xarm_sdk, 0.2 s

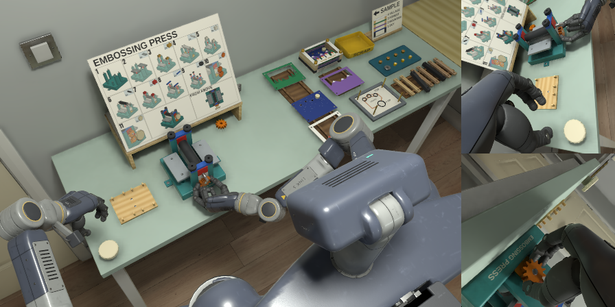R 524 25 54, 100 -1 -5, -1 96 -29, 27, tips 17 23 124, 24 63 124, 6 67 125, -10 43 56, -22 41 51. L 482 358 202, 0 0 -100, -50 87 0, 33, tips 15 -23 124, 24 -71 126, 6 -71 126, -10 -40 66, -22 -39 59. Base. Camera -83 301 1124, 50 -30 -81, -52 -86 0
right.set_servo_cartesian([524.2, 25.1, 53.9, -100.0, 72.8, -100.1])
right.set_gripper_position(243)
right.move_thumb(16.7, 22.7, 124.3)
right.move_index(23.6, 63.4, 124.1)
right.move_middle(6.1, 66.7, 124.6)
right.move_ring(-10.0, 43.1, 55.8)
right.move_little(-21.7, 41.5, 51.1)
left.set_servo_cartesian([482.3, 357.6, 201.8, -179.9, -0.2, -150.1])
left.set_gripper_position(292)
left.move_thumb(15.1, -23.1, 124.0)
left.move_index(24.1, -70.9, 125.5)
left.move_middle(5.9, -71.2, 125.7)
left.move_ring(-9.8, -40.0, 65.9)
left.move_little(-21.5, -39.5, 59.3)
base.move(0.0, 0.0, 0.0)

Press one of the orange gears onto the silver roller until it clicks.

right.set_servo_cartesian([518.5, 23.8, 53.6, -100.7, 72.3, -100.0])
right.set_gripper_position(113)
right.move_thumb(20.3, 63.5, 107.7)
right.move_index(20.9, 45.6, 117.3)
right.move_middle(5.2, 46.1, 115.3)
right.move_ring(-10.2, 43.4, 55.6)
right.move_little(-21.0, 40.7, 52.0)
left.set_servo_cartesian([483.4, 357.3, 201.4, -180.0, -0.1, -150.1])
left.set_gripper_position(296)
left.move_thumb(15.4, -22.7, 124.0)
left.move_index(24.6, -70.8, 125.5)
left.move_middle(5.9, -71.1, 125.7)
left.move_ring(-9.9, -39.9, 65.8)
left.move_little(-21.2, -39.4, 59.0)
base.move(0.3, 0.0, 0.0)
